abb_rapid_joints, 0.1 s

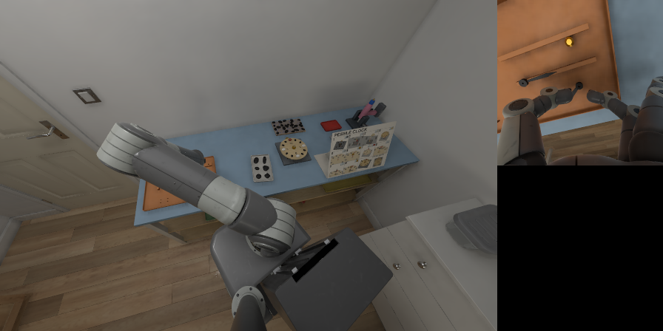R joints -39 58 -33 114 59 34 78, 516 83 35, 0 0 -100, -66 -75 0, 22, tips 0 -24 158, 30 122 159, 0 21 160, -30 124 157. Torso joints 884. Base. Head -34 57. Camera -2 118 941, 46 -31 -83, -56 -83 0
MoveAbsJ [-39.1,58.2,-32.7,114.1,58.8,34.5,78.4], vmax, fine, tool0;
g_MoveTo 21.6;
Set_thumb [0.0,-23.7,158.0];
Set_index [30.3,122.3,159.1];
Set_middle [0.0,21.2,160.4];
Set_ring [-30.3,124.2,157.1];
Set_torso [884.2];
Set_base [0.0,0.0,0.0];
Set_head [-33.9,56.6];

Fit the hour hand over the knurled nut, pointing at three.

MoveAbsJ [-38.7,59.7,-32.0,113.4,60.6,33.9,77.4], vmax, fine, tool0;
g_MoveTo 21.2;
Set_thumb [0.0,-23.6,158.0];
Set_index [30.3,125.2,156.4];
Set_middle [0.0,20.9,160.6];
Set_ring [-30.3,124.5,156.8];
Set_torso [883.1];
Set_head [-33.8,56.6];
